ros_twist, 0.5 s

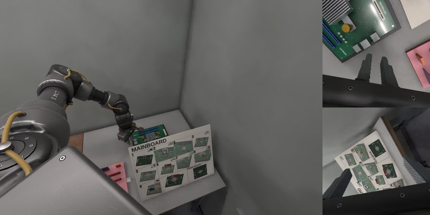R 328 -128 980, 67 54 -51, -51 -16 -84, 110. L 405 471 896, 0 0 -100, -99 -15 0, 19. Base. Head 34 43. Camera 119 46 1625, 60 41 -69, 57 -82 0

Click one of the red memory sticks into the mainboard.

right_twist: {linear: {x: 0.000, y: 0.000, z: 0.000}, angular: {x: 0.00, y: 0.00, z: 0.00}}
right_gripper: {position: 0.110}
left_twist: {linear: {x: -0.241, y: 0.047, z: -0.001}, angular: {x: 0.00, y: 0.00, z: 0.94}}
left_gripper: {position: 0.019}
cmd_vel: {linear: {x: 0.000, y: 0.000}, angular: {z: 0.000}}
head: {pan: 0.00, tilt: 0.00}
